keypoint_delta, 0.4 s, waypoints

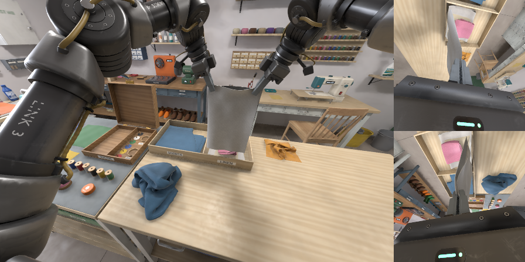R 225 160 499, -31 90 30, -22 24 -94, 3. L 61 159 538, 42 90 13, 23 -24 94, 3. Base. Camera 1450, 0 57 82, 100 0 0

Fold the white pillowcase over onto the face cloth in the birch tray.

R508504502499501495501499503 L507505502499501494501498502 B500500500
